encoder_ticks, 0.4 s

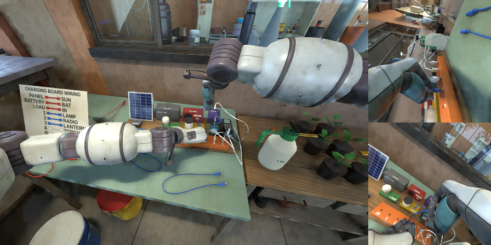R joints 122 37 -87 115 57 -86 78, 721 -21 254, 0 0 -100, 100 1 0, 0, tips 24 48 134, 28 64 136, 9 55 80. L joints 91 49 -86 122 8 -35 13, 711 10 87, 76 -5 -64, -14 96 -24, 0, tips 19 -47 153, 25 -68 155, 9 -56 79. Torso joints 407. Base. Camera 228 11 586, 75 10 -66, 14 -99 0
3439,2464,1058,3357,2702,1075,2941,0,24,48,134,28,64,136,9,55,80,3089,2603,1074,3431,2141,1652,2198,0,19,-47,153,25,-68,155,9,-56,79,407,0,0,2048

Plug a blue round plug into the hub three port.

3438,2463,1058,3354,2702,1075,2939,0,25,53,131,29,61,134,9,55,80,3064,2606,1085,3420,2117,1673,2209,0,22,-59,149,27,-53,150,9,-56,79,406,0,0,2048
